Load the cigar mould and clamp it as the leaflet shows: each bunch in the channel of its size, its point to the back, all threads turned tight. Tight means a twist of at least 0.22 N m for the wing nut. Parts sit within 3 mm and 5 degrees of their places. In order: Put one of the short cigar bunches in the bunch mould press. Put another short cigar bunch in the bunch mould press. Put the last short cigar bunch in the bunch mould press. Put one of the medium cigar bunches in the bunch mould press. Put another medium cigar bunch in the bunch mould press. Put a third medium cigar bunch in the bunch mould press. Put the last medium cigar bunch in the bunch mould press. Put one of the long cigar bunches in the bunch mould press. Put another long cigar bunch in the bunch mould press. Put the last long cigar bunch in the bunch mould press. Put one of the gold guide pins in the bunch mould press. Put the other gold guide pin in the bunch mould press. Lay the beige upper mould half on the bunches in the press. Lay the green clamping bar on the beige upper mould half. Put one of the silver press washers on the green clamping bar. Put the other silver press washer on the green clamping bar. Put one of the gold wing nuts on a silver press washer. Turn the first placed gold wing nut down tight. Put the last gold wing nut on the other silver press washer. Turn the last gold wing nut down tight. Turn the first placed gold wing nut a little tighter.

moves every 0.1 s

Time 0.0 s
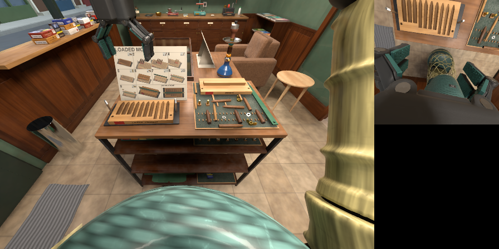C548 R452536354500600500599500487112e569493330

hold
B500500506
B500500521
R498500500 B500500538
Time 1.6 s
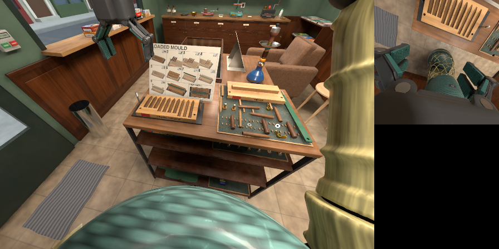C548 R452537354500600500599500487112e569493331

R504501500
R511503501
R520505502499500500500
R532509504498501500500
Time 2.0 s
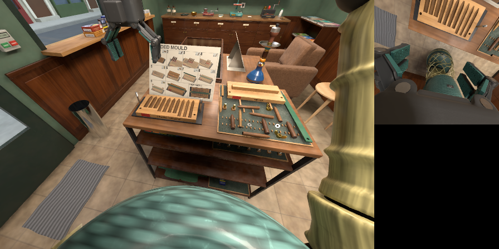C548 R458538354500600499599500486112e574494331

R542513505
R549519505498501500500
R552524505498501500460
R553532506498501500460
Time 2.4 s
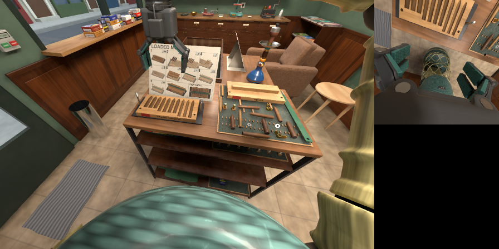C548 R477546356499600497599500485111e593501329

R554538506498501500460
R555542506497501500460
R555545506497501500470
R554548506
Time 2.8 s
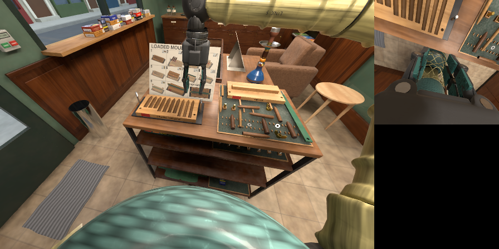C548 R504567359498600493599501483042e616515325

R554549505498501499500
R554548505498501500500
R554545506498501500500
R554540506498501499500
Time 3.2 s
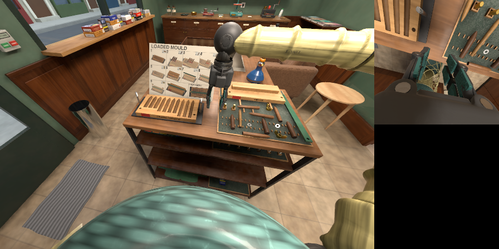C548 R528588362498599490598501482042e636530317

R553535505498501499500
R549528505498501500500
R544522504498501500500
R535515504
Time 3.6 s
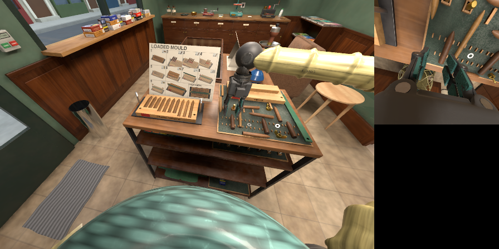C548 R549600364497599487598501481042e650540306

R524509503
R513505502500501499500
R506502500
hold
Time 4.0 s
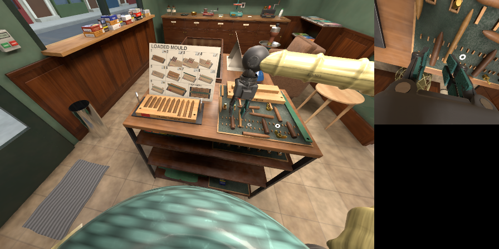C548 R555602364497599487598500480042e654542302

hold
hold
hold
hold
R499499501
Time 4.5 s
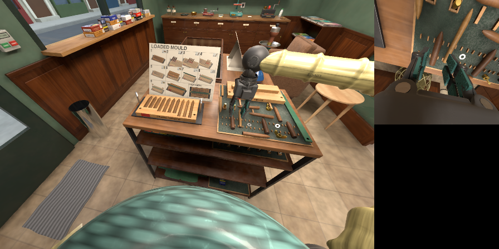C548 R555602364497599487598500480042e654542302

R498499501
hold
hold
hold
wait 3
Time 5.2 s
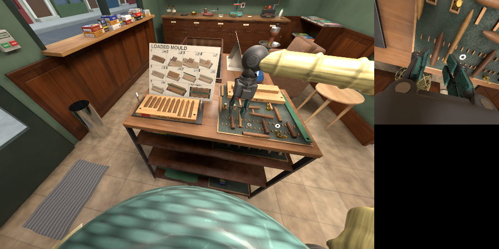C548 R554602364497599487598500480042e654542303

R499507499500499500488
R498515498e501510503
R498523497
R498527496
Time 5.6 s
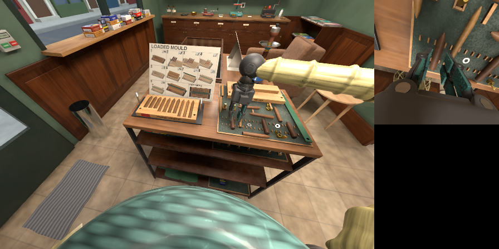C548 R554609363498599487598500481030e654546303

R498521496
R499513498
hold
hold
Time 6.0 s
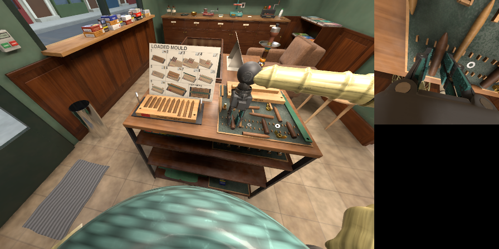C548 R553614363497599487598500481030e654548304

R499500500500500500487
R499500500
hold
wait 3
R499496500
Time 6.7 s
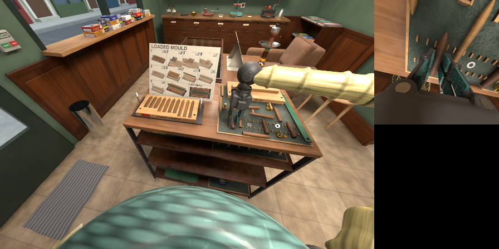C548 R553615363497599487598500481020e654548304

R498490499
R491481498
R482475496
R466478495
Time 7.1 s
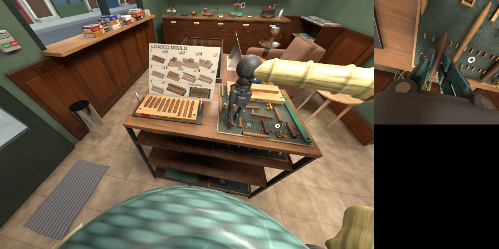C548 R549607362497599487598500481020e652544305

R452485494
R441492495e464489537
R435497496499499501500
R433500499
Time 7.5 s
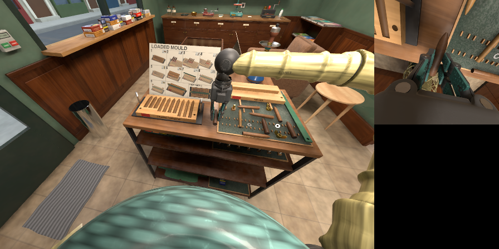C548 R529603360498599486598499481020e637538321

R432500503
R432500508
R434500512
R436500517
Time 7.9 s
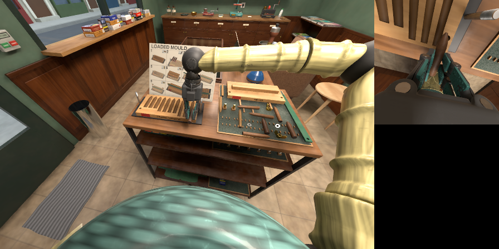C548 R496603363498599485598499482020e612533338

R436500521e441502530
R437500526
R440501530501499501500
R443500534
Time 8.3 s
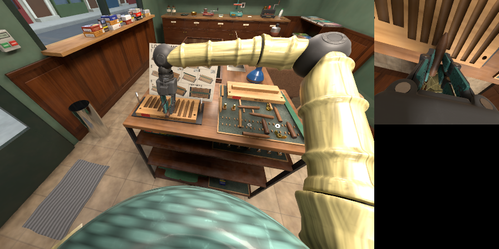C548 R472603372498599485598499482020e585534349

R444500537
R448501540
R453501540501500501500
R462501536
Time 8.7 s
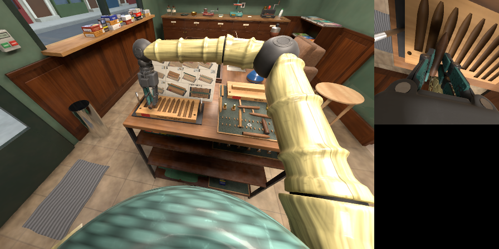C548 R446603390498599485598500483020e559538355

R472501529
R484500518
R494500510
hold
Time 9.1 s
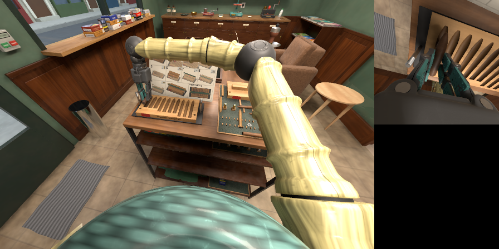C548 R437603399497599486598500483020e548541356

hold
R500500501
hold
hold
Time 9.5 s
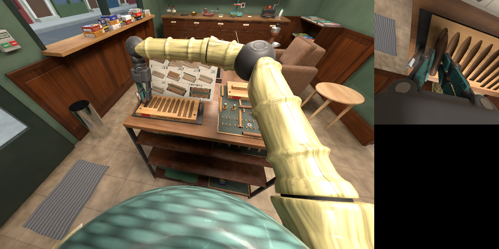C548 R437603399497599486598500483020e548541356

hold
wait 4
R501500499
hold
hold
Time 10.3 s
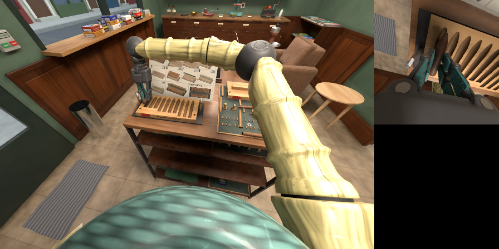C548 R438603399497599486598500482020e548541356

hold
R500503500
R500508501
R500512502499500499500
R499513501
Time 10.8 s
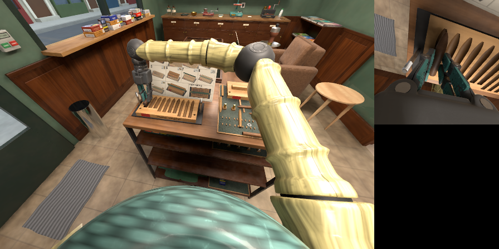C548 R438606400498599486598500483020e548542357

R499510500
R500506500501500500504
hold
R500501500
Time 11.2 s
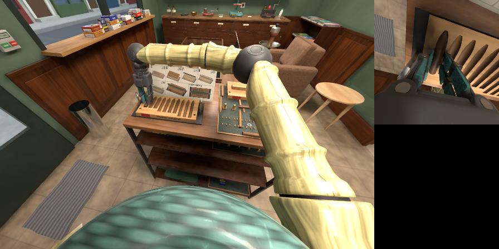C548 R438609400498599486598499483024e547544357

hold
hold
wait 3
R500496499
R502490499
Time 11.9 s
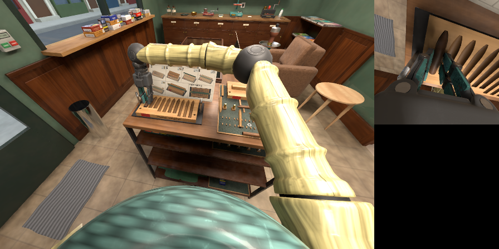C548 R438609400498599486598499483024e548543357

R509482496
R518476491
R532480484
R545488478
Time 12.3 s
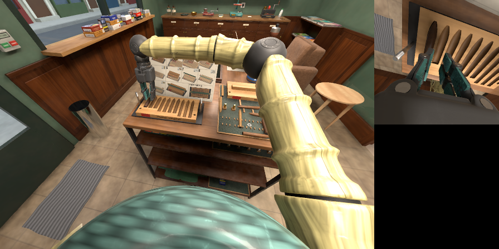C548 R446601396498599487598500482024e557538356

R555495475
R560498474
R563499474
R565500474499500500518
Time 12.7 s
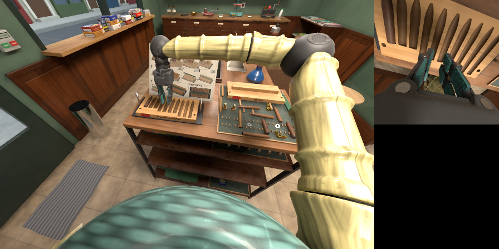C548 R471599385498599487598500482024e585535350

R566500475
R566500477
R566500479
R566500480499501499500
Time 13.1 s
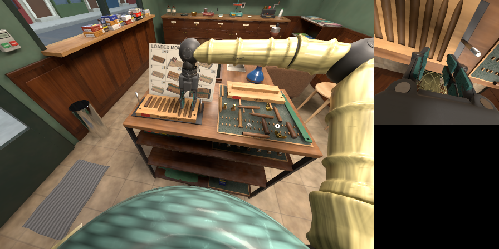C548 R500599374497599487598501482042e613535338

R567500481
R567500482
R567500484
R568500486
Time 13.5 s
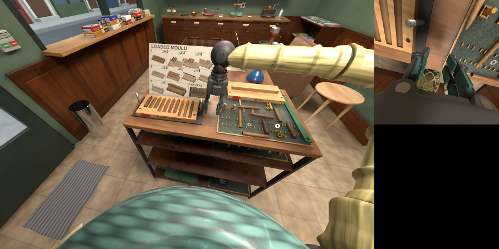C548 R529599366497599487598501481042e638538320

R569501487
R568501487499500499500
R568501489e539517451
R569502490e536519450
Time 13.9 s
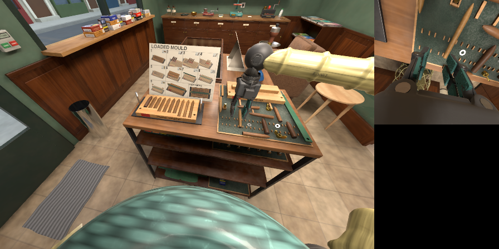C548 R558599361496599487598501481042e657543297

R568505492499501499500e531518452
R565505493e526515454
R554505495e519514463
R542503497e512511474
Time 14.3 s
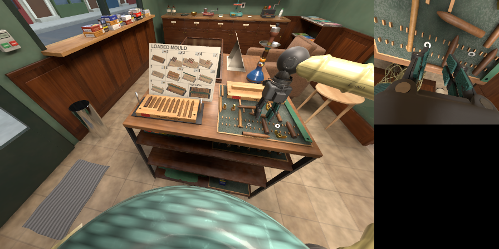C548 R583601358496599486598501480042e669551277

R526502499e507505484
R513501500e503502493
Re501500498
R501500500
